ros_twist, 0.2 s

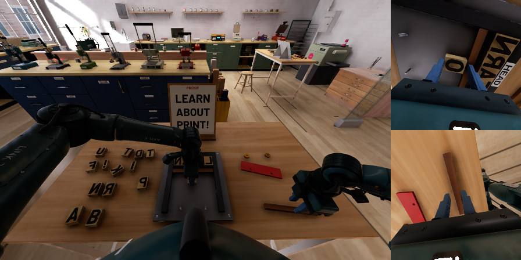R 289 -342 53, 0 0 -100, -99 12 0, 27. L 404 14 41, 0 -1 -100, 100 1 0, 55. Base. Head 0 40. Camera 114 0 530, 77 0 -64, 0 -100 0

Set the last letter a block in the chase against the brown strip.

right_twist: {linear: {x: 0.000, y: 0.000, z: 0.000}, angular: {x: 0.00, y: 0.00, z: 0.00}}
right_gripper: {position: 0.027}
left_twist: {linear: {x: 0.049, y: 0.000, z: 0.002}, angular: {x: 0.00, y: 0.00, z: 0.00}}
left_gripper: {position: 0.055}
cmd_vel: {linear: {x: 0.000, y: 0.000}, angular: {z: 0.00}}
head: {pan: 0.00, tilt: 0.00}
